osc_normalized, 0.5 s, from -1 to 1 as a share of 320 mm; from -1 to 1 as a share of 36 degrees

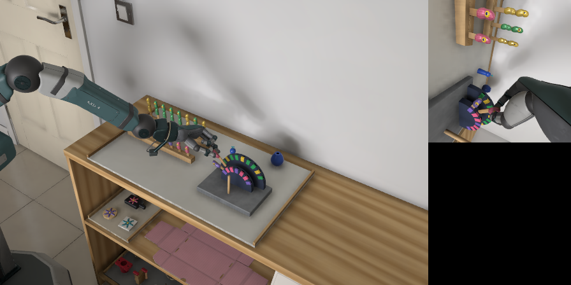R 650 547 125, 88 8 -46, -7 100 4, 0, tips 15 35 124, 16 57 126, 7 43 72. Base. Camera 1324 -399 1075, -46 64 -62, 82 58 0

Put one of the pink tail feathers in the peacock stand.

[0.004, 0.001, 0.006, -0.091, -0.005, 0.031, 0.99, 0.003, 0.001, 0.001, 0.000, 0.000, 0.000, 0.000, 0.000, 0.000, 0.000, 0.000, 0.000]
